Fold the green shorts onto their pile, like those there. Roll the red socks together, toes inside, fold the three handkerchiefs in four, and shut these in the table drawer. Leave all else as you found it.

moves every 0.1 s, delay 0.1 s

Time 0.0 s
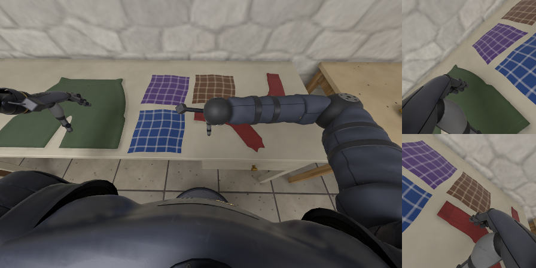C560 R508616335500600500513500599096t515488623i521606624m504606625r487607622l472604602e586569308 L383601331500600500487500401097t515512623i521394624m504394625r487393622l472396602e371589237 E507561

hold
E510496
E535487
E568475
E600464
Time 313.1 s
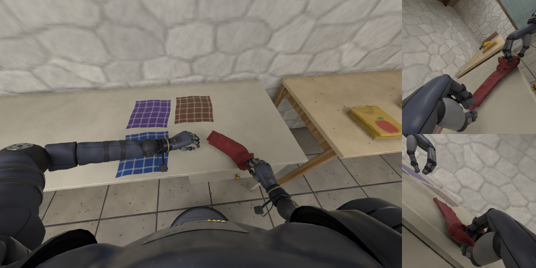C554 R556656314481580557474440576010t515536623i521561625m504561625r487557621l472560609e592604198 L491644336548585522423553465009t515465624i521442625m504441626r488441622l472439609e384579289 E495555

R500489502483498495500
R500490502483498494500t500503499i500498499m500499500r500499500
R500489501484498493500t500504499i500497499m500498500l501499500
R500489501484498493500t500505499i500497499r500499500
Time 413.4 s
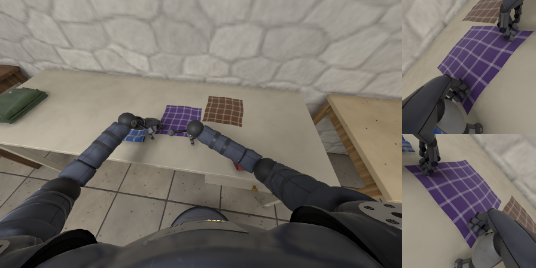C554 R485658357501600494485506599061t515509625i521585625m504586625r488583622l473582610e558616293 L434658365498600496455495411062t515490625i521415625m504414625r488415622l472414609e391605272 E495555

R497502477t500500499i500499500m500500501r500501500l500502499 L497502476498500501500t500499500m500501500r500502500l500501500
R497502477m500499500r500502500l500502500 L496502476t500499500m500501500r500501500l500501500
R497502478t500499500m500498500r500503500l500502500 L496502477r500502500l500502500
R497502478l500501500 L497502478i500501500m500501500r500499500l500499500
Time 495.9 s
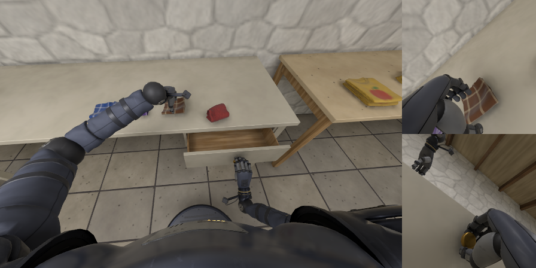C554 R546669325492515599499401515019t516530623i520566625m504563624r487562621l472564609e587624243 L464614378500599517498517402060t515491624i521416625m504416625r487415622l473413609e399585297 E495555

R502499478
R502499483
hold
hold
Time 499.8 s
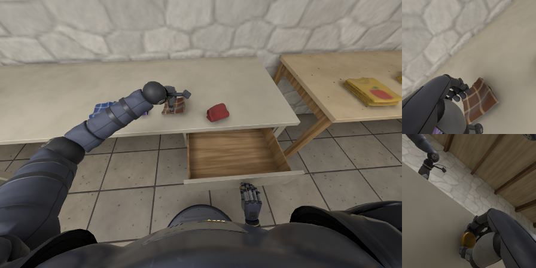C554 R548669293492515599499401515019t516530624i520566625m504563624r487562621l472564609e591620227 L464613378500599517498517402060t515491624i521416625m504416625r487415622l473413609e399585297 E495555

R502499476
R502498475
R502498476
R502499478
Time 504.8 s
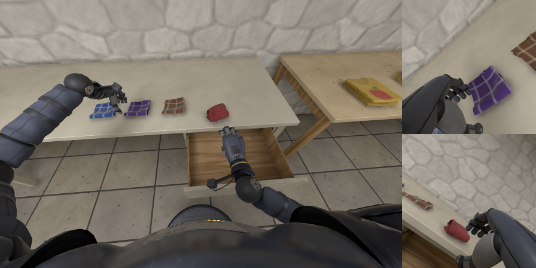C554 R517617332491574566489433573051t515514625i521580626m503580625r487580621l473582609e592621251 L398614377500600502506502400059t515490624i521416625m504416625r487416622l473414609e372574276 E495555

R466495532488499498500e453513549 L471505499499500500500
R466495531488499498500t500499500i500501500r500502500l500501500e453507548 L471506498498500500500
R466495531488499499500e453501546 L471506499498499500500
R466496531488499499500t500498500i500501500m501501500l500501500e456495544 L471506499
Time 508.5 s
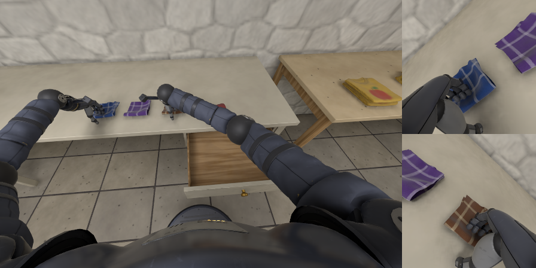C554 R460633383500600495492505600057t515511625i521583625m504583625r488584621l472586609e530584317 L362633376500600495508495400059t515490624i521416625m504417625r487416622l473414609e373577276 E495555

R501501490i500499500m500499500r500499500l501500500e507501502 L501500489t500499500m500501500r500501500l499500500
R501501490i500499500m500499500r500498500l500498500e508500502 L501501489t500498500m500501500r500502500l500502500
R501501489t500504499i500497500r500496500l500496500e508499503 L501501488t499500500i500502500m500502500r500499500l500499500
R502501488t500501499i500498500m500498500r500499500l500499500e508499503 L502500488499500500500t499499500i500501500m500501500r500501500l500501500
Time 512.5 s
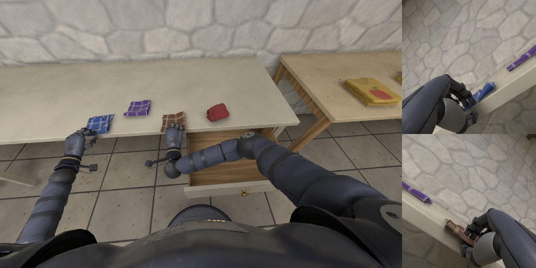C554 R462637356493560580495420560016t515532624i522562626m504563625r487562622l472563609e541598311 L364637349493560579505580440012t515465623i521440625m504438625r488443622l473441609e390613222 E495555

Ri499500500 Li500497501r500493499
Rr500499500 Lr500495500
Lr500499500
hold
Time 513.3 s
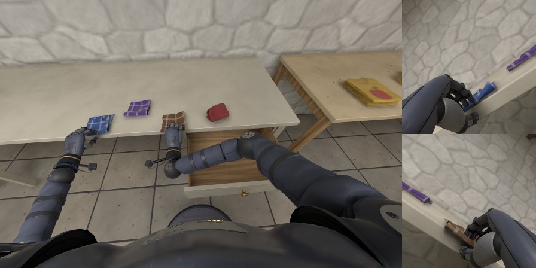C554 R462636356493561579495421561018t515530624i521563625m504564625r487564622l472566609e541598311 L365636349494564576506577436020t515471624i521436625m504436625r488435622l472433609e386610221 E495555

R500496501497500499500t500498500i500503500m500502500r500502500l500502500 L500495503492500499500t500504500i500497500m500496500r500496500l500496500
R500497501496500499500 L499496503491500500500r500498500l500498500
R500498502495500500500t500498500i500502500m500502500r500502500l501502500 L500498504491501500500t500503500i500496500m500497500r500497500l500497500
R500499502494500500500i500501500r500502500 L500499504491501499500
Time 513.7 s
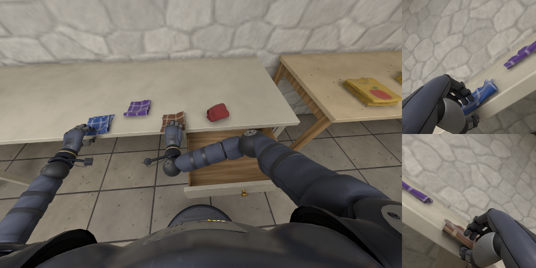C554 R462635357494565575495424565023t515528624i521566625m504566625r487566622l472568609e542597312 L365635350495574568506568427028t515474624i521432625m504432625r487431622l472429609e376600223 E495555

R500499502494500499500t500498500i500502500m500502500r500503500l500503500 L500498503491500499500t500504500i500496500m500496500r500496500l500496500
R500499502494500499500r500502500 L500498503492500499500
R500500501494500500500l500501500 L500500503493500499500t500502500i500499500m500499500r500499500l500499500
R500503501495500500500 L500503501495500500500
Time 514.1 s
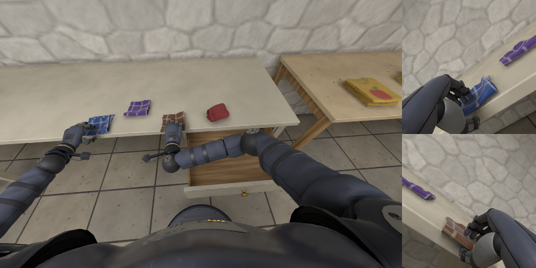C554 R462635357494572569494431572026t515526624i521568625m504568625r487569622l472570609e544596313 L364635351496581558507558419035t515478624i521428626m504428625r487428622l472426609e368588227 E495555

R500505501496500499500t501502500r500499500l500499500e499497501 L500504500496500500500
R500505501497500499500t501506499i500498500m500498500 L500505500497500500500
R500503500497500500500t500501500i501500500m500499500 L499504501498500500500
Rt500498500
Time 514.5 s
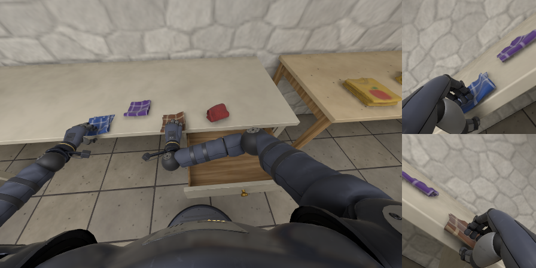C554 R462638357495576565494435575022t515530624i521567625m504567625r487568622l472569609e543595313 L364638351496584555507555417035t515478624i521429626m504429625r487428622l472426609e367586229 E495555

R501502500500500500500t500499500i500499500r500495500l500495500 L501501500t500498500i500501500r500505500l500505500
R500502499503500500500t500504499i499497499m500498499r500494500 L501501499502500500500t501493499i500504499m500501500r500506500l500506500
R500501498504500500500t500499501i500499500m500499500r500498500l500498500 L501501498505500500500t500496500i500504500m500504500r500503500l500503500
R500501498505500501500t500502500i500499500m500498500r500499500l500499500 L501501497506500500500t500497499m500501500r500502500l500502500
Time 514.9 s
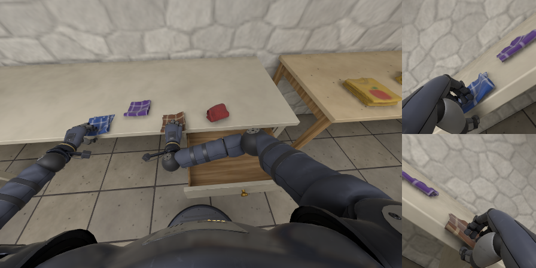C554 R462638357495574567494432573022t515530624i521567625m504568625r487563622l472565609e543596312 L365638351496582557507557418029t515473624i521431625m504429625r488433622l472431609e369589228 E495555

R500501498506500501500t500499501l501500500 L500501497507500501500t500501500i500501500m500501500
R500501498506500501500t500501500i499500500m500499500r500498500l500499500 L500501497507500501500t500501500i500501500r500503500l500503500
R500501498507500501500t500505499i500498499m500498499l500498500 L500501496508500501500t500496500i500503499m500501500
R501501498508500500500t500503500i500496500m500495500l500499500 L500501496509500501500t500497501i500505500m500504501
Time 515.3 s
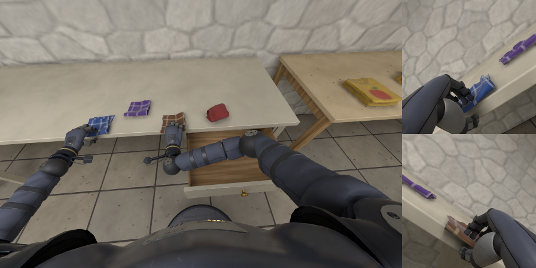C554 R462638356494567574495426567021t515531624i521566625m504566625r487563622l472564609e542598311 L365638350495575566506566425027t515473624i521432625m504431625r488436622l472434609e376599223 E495555

R501500498507500500500 L500501496511500501500t500497500i500505500m500504500r500502500l500502500
R500500499 L500501497512500501500t500497500m500505500
Rt500502500i500499500r500497500l500497500 L500501497511500501500t500499500i500501500m500501500r500504500l500504500
Rt500499500i500499500r500500499l500501500 Lt500495499i500503499m500501500
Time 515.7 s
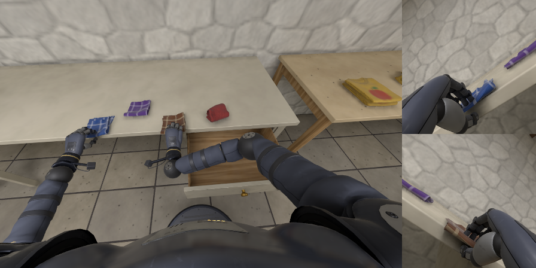C554 R462638356494562578495421562016t515532624i521563625m504563626r487562622l473564609e541599310 L364638349494565576505576435019t515469624i521436626m504435625r488437622l472436609e385609222 E495555

Rt500499500i500498500r500501500l500501500 L500501500502499500500t500501500i500501500r500501500l501501500
Rm500498499 L500500500t500497499i500503499m500502499r500502500l501502500
Ri500498500r500501500 L500500500500500500500t499501501i500501500m500502500r500498500l500498500
Rm500497499 L500500500t500499500m500501500r500502500l500501500
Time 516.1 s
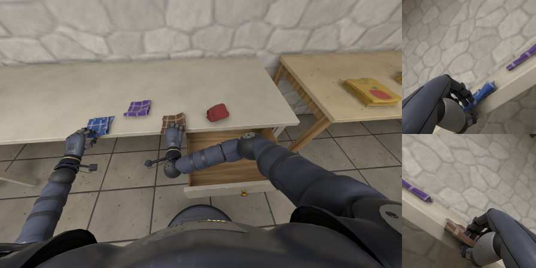C554 R462638356494562578495422562016t515532624i521563626m504563626r487562622l472564609e541599310 L364638349494562578506579438015t515467624i521438625m504437625r487440622l473438609e389612222 E495555

Ri500497499 Lt500495499i500503500m500501500l500502500
Lt500501500i500501500m500501500r500498500l500498500
Rm500497499 Lt500502501
Lm500501500
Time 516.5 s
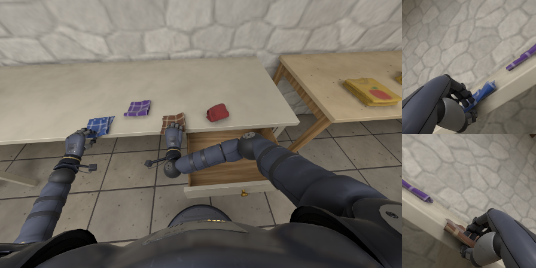C554 R462638356494562578495422562015t515532624i521562625m504562625r487562622l472564609e541599310 L364638349494562578505578438015t515467624i521438625m504438625r487438622l472437609e389612222 E495555

hold
R500500500497500500500i500499500m500499500r500495500l500495500 L500499500497500500500t500499500r500505500l500505500
R500497501490500499500t500505499i500498499m500498499r500494500e504493506 L500495501490500499500t500494498i499503499r500506500l500506500
R500494501488500499500t500504500i500495500m500494500l500495500 L501494501488500499500t500494500i500505500m500505500
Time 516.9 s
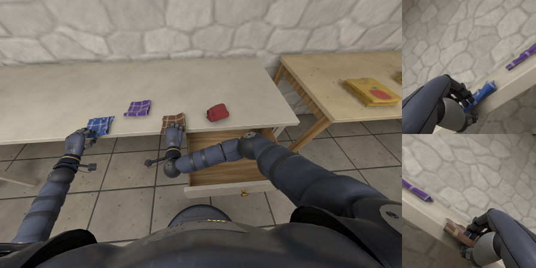C554 R462637356494567574494426567014t515533624i521562625m504562625r487559622l472560609e542597311 L364637349494567574506574433013t515466624i521439625m504438625r487442622l472440609e384608221 E495555

R500494500t500504500r500494500l500494500 L500494501t500496500r500506500l500506500
R500496500500500500500t500503500i500496500m500495500r500495500l500494500 L500497500500500500500t500498500i500504500m500505500r500506500l500505500
Rt500503500i500495500m500494499r500495500l500494500 Lt500496500i500505500m500505500r500506500l500506500
Rt500504500i500495500m500494499r500494500l501494500 Li500505500m500505500r500506499l501506500
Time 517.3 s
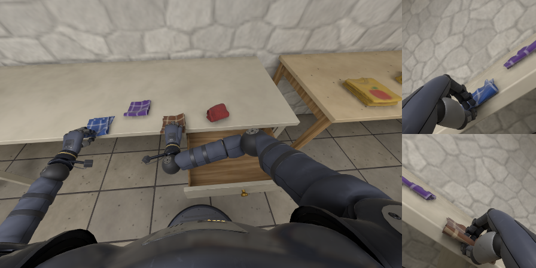C554 R462636356494570571494429570004t515537624i521556625m504556625r487552622l472553610e543596312 L364636348494570571506571430004t515462624i521444626m504444626r487448622l472446609e380604221 E495555

Rt500499500i500495500m500494500r500494500 L500499500t500496500i500506500m500506500
R500496501499500500500i500494500m500494500 L500496501499500500500t500498500i500507499m500506500
R500488502496500500500i500493498m500493499 L500488502497500499500t500498499i500508498m500507499
R500480502494500500500t500503499i500496499m501498499 L500480502494500499500t500492498i499506498m500503498r500501500
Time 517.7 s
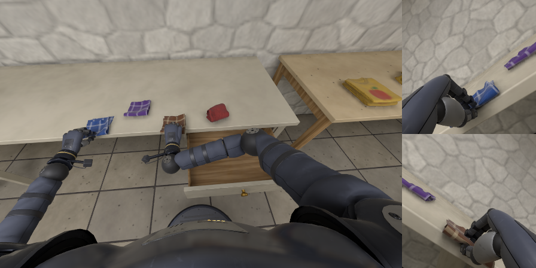C554 R462634356495571570494430571002t515534625i521552626m503551626r487547622l473549610e543596313 L364634349494571570506570429001t515463626i522447626m504448627r487452621l473451609e379603221 E495555

R501477502493500499500t500508498m501498498e505487509 L500477502492500500500t500487497i499507498m501503498
R501478501492500499500t501513497i499496498m501498498e503486509 L501478501492500500500t501485496i499507498m501503498
R500480500492500500500t501514496i499494497m500497498e503489507 L501480500492500499500t501485495i499509497
R500482500492500500500e502490506 L500481499492500499500t501483494m500505497
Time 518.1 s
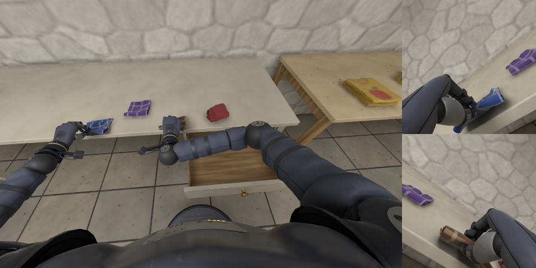C554 R462624356495579561493439579000t515536625i521552626m504551626r487547622l473549610e546590317 L364624349495579561507561421000t516462626i522448626m504448627r487453621l473451609e366582223 E495555

R500483500492500499500 L500482499492500499500
R500483499492500499500 L500483499492500499500
R501484498492500499500 L499484498492500499500
R501485498492500499500 L499485498492500500500
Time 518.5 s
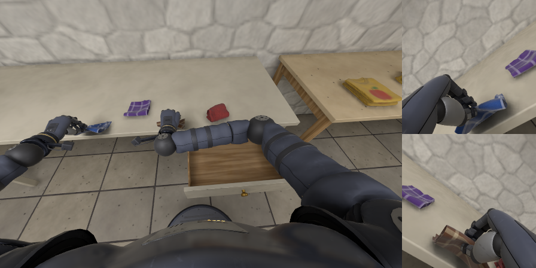C554 R462617355496586550493449586000t515537624i521552625m504551626r487547622l473549610e546586319 L364617348496586551508551414000t516461625i522448626m504449626r487453621l473451609e359563227 E495555

R500486498492500499500 L500486498492500500500
R500486497492500499500 L502487498492500499500
R500487495492501499500 L502488496492500499500
R501488494492500499500 L501487495492500499500
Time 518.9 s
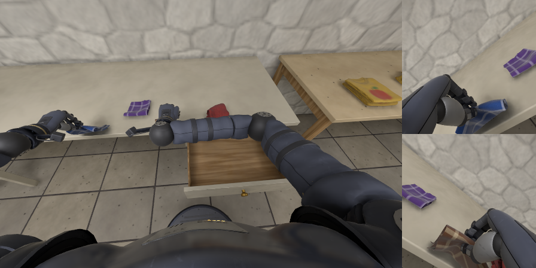C554 R462611354497592539493460592000t515536624i521552625m504551626r487547622l473549610e546584320 L365611346497592540508540409000t516461625i522448626m504449626r487453621l473451609e358554229 E495555

R501489494492500500500 L500488494492500499500
R501490495493500500500 L502490494493501499500
L502495496496501500500
hold
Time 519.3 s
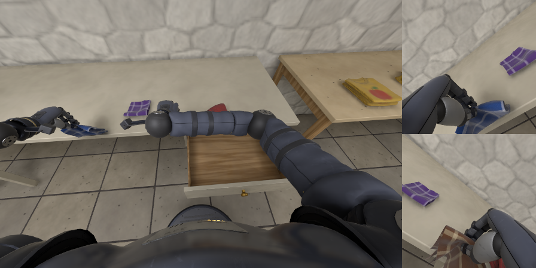C554 R462608351497595531492469595000t515536624i521552625m504551626r487547622l473549610e545582320 L365608344498595531508531405000t515461625i522448626m504449626r487453621l473451609e358554228 E495555

hold
hold
hold
hold
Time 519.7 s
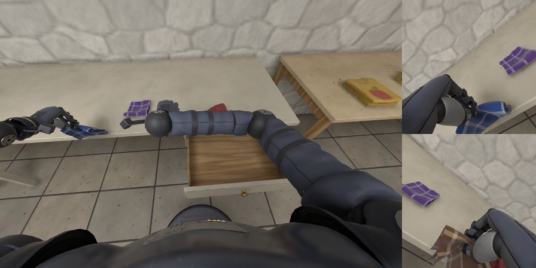C554 R462608351497595531492469595000t515536624i521552625m504551626r487547622l473549610e545582320 L365608344497595531508531405000t515461625i522448626m504449626r487453621l473451609e358554228 E495555

hold
hold
hold
hold
